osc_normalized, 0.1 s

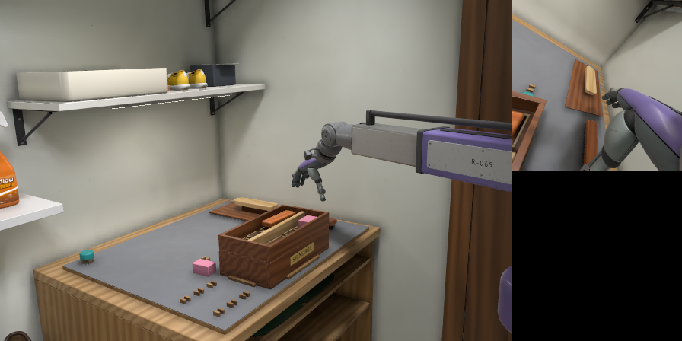R 836 -114 138, 3 -1 -100, 98 -21 4, 93, tips 15 -27 114, 21 120 108, 4 122 112, -12 122 108, -29 116 87. Base. Camera -134 923 535, 74 -63 -22, -65 -76 -3

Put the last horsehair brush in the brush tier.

[0.013, -0.058, -0.035, 0.004, 0.005, 0.103, -1.00, 0.000, 0.000, 0.000, 0.000, 0.000, 0.000, 0.000, 0.000, 0.000, 0.000, 0.000, 0.000, 0.000, 0.000, 0.000, 0.000, 0.000, 0.000]
